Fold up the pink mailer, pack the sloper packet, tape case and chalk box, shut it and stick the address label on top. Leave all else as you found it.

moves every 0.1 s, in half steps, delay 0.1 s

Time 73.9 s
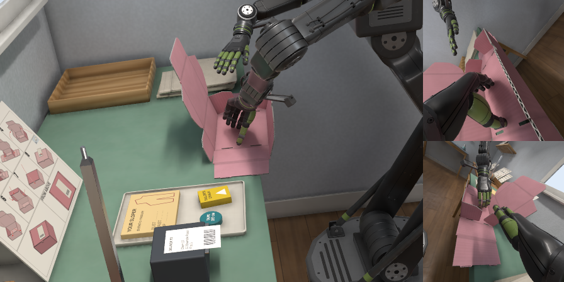C528 R497688717491594466462465414029t556604575i527643597m504653602r483645598l460623585e577638778 L490702647459591501503502400084t515503624i521404625m504404625r488403622l472404607e521612563

R497528450480480513500
R496530448480482513500
R495532451480482513500
R493538455479480508500
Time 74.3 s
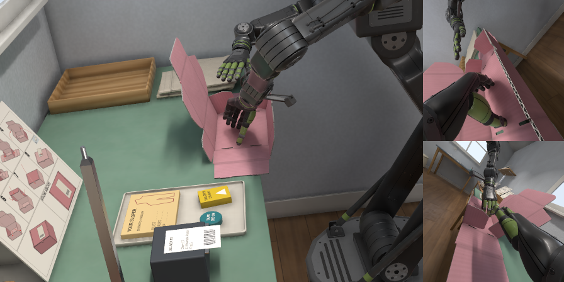C528 R496695705489586451478449417029t555604575i527643597m504653602r483645598l460623585e574650768 L490702647459591501504502400083t515502625i521404625m504404625r488403622l472404607e521612563

R491544459481480504500
R502538473487488502500
R513526490 Lt500500499
R520520500
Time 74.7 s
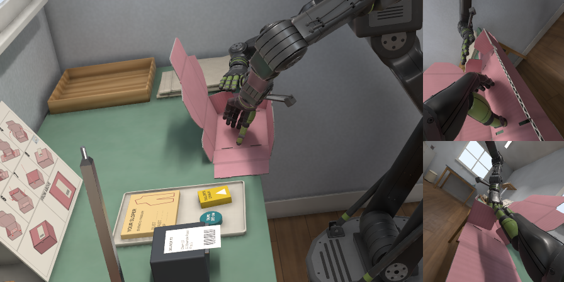C528 R495703698492579439490439422029t555604575i527643597m504653602r482645598l460623585e568658757 L490702647459591501504502400083t515502625i521404625m504404625r488403622l472404607e521612563

R519518498
R509518498
R500518500
R494518502i500499501l500499501 Li503502500
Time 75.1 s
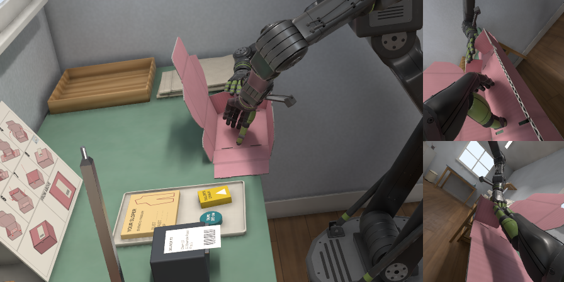C528 R498707698491579439490439422029t555604575i526644596m504653602r483646596l461623585e570659756 L490702647459591501503503400084t515502624i521404625m504404625r488403622l472404607e521613562

R494520502 Lt500500501
R503520500i501499502r497497504l499500500
R514518499i502500501r496496505
R520516500i503498503e513498510 Lt501500500i503502501
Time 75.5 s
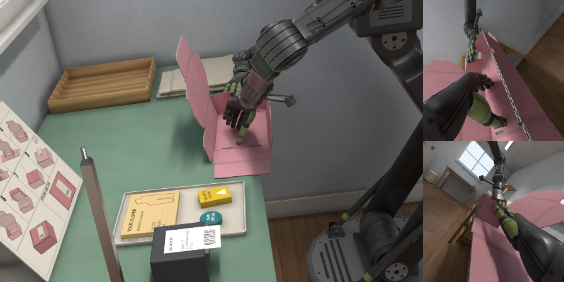C528 R497709698491578438490437423031t555604575i524646593m504653602r486649592l460623585e569660754 L490702647459591501504502400084t515502625i521404625m504404625r488403622l472404607e521613563

R520514497r495494507
R510512497i505496506r494494507
R502512499i505495507r495494507
Ri506494507r495494507
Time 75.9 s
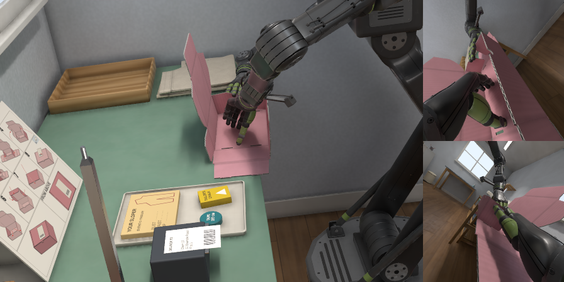C528 R499709698491578438489437423032t555604575i523649590m504653602r484647595l460623585e571659755 L490702647459591501503502400084t515502625i521404625m504404625r488403622l472404607e521613563

Ri506493509
Ri507493508r495493507
Ri507492509r494493507 Lt501501500
R502512499r494493507
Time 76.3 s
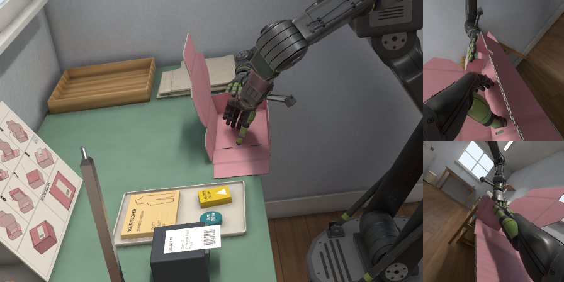C528 R499709698491577437490437423031t555604575i525646594m504653602r484645597l460623585e570659755 L490702647459591501504502400084t515502625i521404625m504404625r488403622l472404607e521613563

R493488500508496497500i506491509
R481466502508490497500i505492508r494494506
R472460493504486499500
R470468483503482500500i497503497l501500501
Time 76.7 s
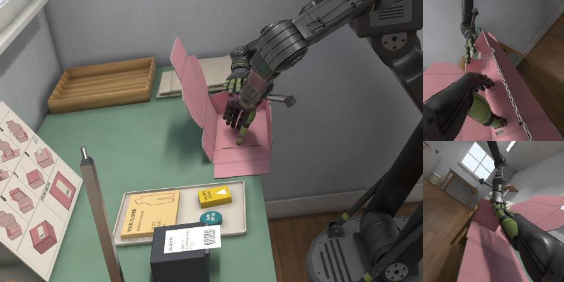C528 R496704698494579439493438421026t555604575i531637603m504653602r479640602l459623585e568658756 L490702647459591501503502400084t515503624i521404625m504404625r488403622l472404607e521613563

R482494483503482500500i496506494r503504497l501500500 Li502502501
R496516491502488499500i496506494r504505495 Lt501500500
R509522496r504505495
R519520498500498500500
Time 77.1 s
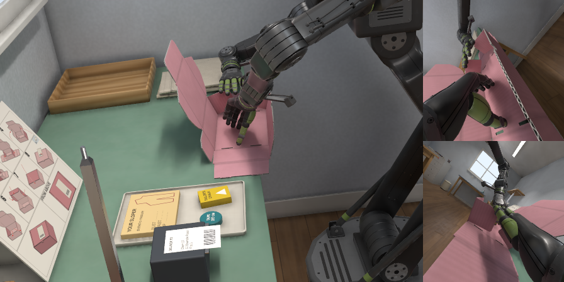C528 R493704695501579439501439421028t554605574i527643597m504653602r481643599l461623585e559657753 L490702647459591501503503400084t515503624i521404626m504404625r488403622l472404607e521612562

R520524500t503498501l500499501
R514528499
R506530498t508495504l499499502
R500532497t508494506l498499502 Lt502499500i503502500
